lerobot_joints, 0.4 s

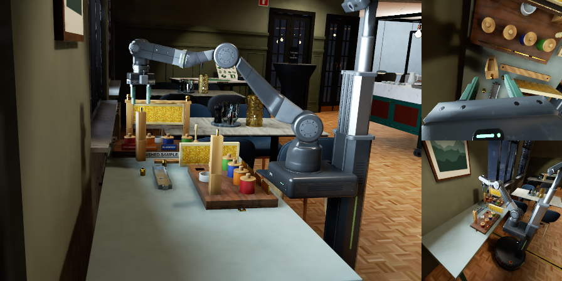R joints 17 58 21 0 100 56, 718 -263 266, 0 0 -100, -95 -30 0, 57. Torso joints 448. Base. Camera 820 1559 503, -22 -95 -22, -98 21 4
{"j1.pos": 16.5, "j2.pos": 58.4, "j3.pos": 21.3, "j4.pos": 0.1, "j5.pos": 100.4, "j6.pos": 56.1, "grip.pos": 52, "t1.pos": 447.5, "forward.pos": 0.0, "left.pos": 0.0, "turn_left.pos": 0.0}

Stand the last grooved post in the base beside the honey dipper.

{"j1.pos": 16.5, "j2.pos": 58.3, "j3.pos": 25.4, "j4.pos": 0.2, "j5.pos": 96.3, "j6.pos": 56.1, "grip.pos": 52, "t1.pos": 447.5, "forward.pos": -0.2, "left.pos": -0.2, "turn_left.pos": 0.0}
